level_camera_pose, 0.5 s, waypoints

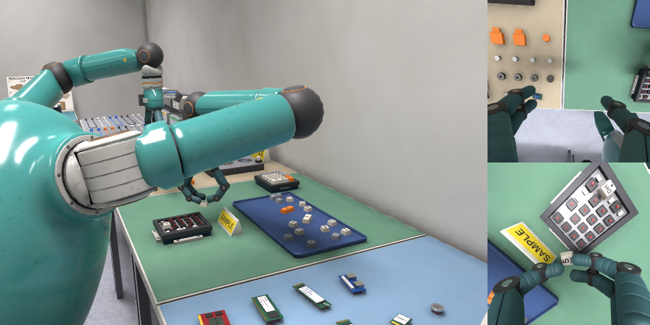R -106 362 978, 0 100 -1, -96 1 26, 8, tips 0 -15 130, 12 12 131, -12 9 129. L -255 246 1188, 1 100 0, 40 0 -92, 97, tips 0 58 145, 12 -57 146, -12 -57 147. Base. Camera 417, -1 26 97, 100 3 0
R474590494500600499404501526008t500500500i500500500m500500500 L436561547501600500540500408097t500500500i500500500m500500500 B500500500

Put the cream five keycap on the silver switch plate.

R460592485500600499405500470000t500503499i500496499 L436561547501600500540500408098t500501501m500499500
